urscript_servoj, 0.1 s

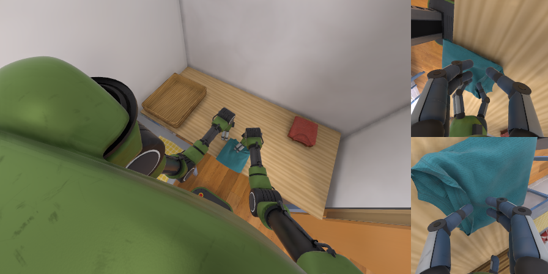R joints -28 19 65 -10 -66 -131, 515 45 52, -30 21 -93, -91 24 35, 22, tips 0 -20 145, 12 19 146, -12 19 146. L joints -6 6 92 -3 -73 -158, 519 155 110, -23 -17 -96, 94 20 -26, 22, tips 0 20 145, 12 -19 147, -12 -19 146. Torso joints 758. Base. Camera 87 36 944, 38 25 -89, 55 -84 0
servoj([-0.4956, 0.3379, 1.1281, -0.1781, -1.1497, -2.2790]) # right
rq_move(210) # right
set_thumb([0.000, -0.020, 0.145]) # right
set_index([0.012, 0.019, 0.146]) # right
set_middle([-0.012, 0.019, 0.146]) # right
servoj([-0.1020, 0.1092, 1.6057, -0.0462, -1.2673, -2.7663]) # left
rq_move(210) # left
set_thumb([0.000, 0.020, 0.145]) # left
set_index([0.012, -0.019, 0.147]) # left
set_middle([-0.012, -0.019, 0.146]) # left
set_torso([0.758])
set_base([0.000, 0.000, 0.0000])

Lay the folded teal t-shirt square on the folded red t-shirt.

servoj([-0.4824, 0.3897, 1.0427, -0.1856, -1.1061, -2.2838]) # right
rq_move(209) # right
set_index([0.012, 0.019, 0.147]) # right
set_middle([-0.012, 0.020, 0.146]) # right
servoj([-0.1027, 0.0656, 1.6516, -0.0491, -1.2388, -2.7645]) # left
rq_move(211) # left
set_index([0.012, -0.020, 0.147]) # left
set_middle([-0.012, -0.020, 0.146]) # left
